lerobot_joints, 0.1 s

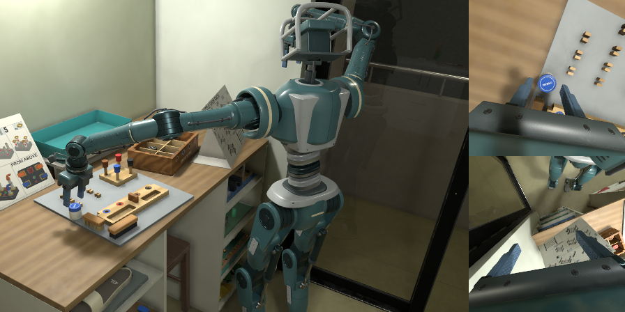R joints -21 142 61 103 -37 98 -145, 329 -172 472, 0 1 -100, -34 94 1, 110. L joints 46 94 -78 48 -62 58 -19, 253 794 87, 16 12 -98, 55 -84 -1, 55. Torso joints 490. Base. Camera -1042 1043 869, 74 -51 -43, -54 -84 7
{"right_j1.pos": -20.9, "right_j2.pos": 141.8, "right_j3.pos": 60.6, "right_j4.pos": 103.4, "right_j5.pos": -36.8, "right_j6.pos": 98.2, "right_j7.pos": -144.6, "right_grip.pos": 100, "left_j1.pos": 46.0, "left_j2.pos": 93.9, "left_j3.pos": -77.8, "left_j4.pos": 47.7, "left_j5.pos": -62.0, "left_j6.pos": 57.8, "left_j7.pos": -19.0, "left_grip.pos": 50, "t1.pos": 490.4, "forward.pos": 0.0, "left.pos": 0.0, "turn_left.pos": 0.0}

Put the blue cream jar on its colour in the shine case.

{"right_j1.pos": -20.9, "right_j2.pos": 141.8, "right_j3.pos": 60.6, "right_j4.pos": 103.4, "right_j5.pos": -36.8, "right_j6.pos": 98.2, "right_j7.pos": -144.7, "right_grip.pos": 100, "left_j1.pos": 45.5, "left_j2.pos": 93.4, "left_j3.pos": -78.5, "left_j4.pos": 47.7, "left_j5.pos": -61.1, "left_j6.pos": 56.7, "left_j7.pos": -19.1, "left_grip.pos": 50, "t1.pos": 490.4, "forward.pos": 0.0, "left.pos": 0.0, "turn_left.pos": 0.0}
